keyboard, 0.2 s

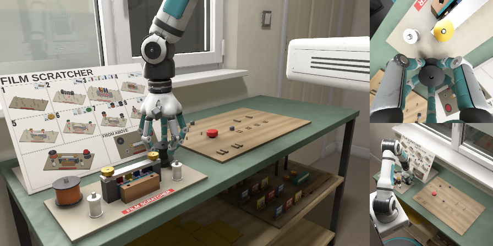R -65 277 691, 0 100 0, -58 0 82, 50, tips 0 -35 146, 30 -10 146, 19 26 146, -19 26 146, -30 -10 146. Base. Camera 1103, -1 29 96, 100 2 0

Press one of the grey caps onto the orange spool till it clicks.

> r5 s1 z18 thumb 0 -4 0 index 5 -2 0 middle 3 5 0 ring -3 3 0 little -5 -2 0
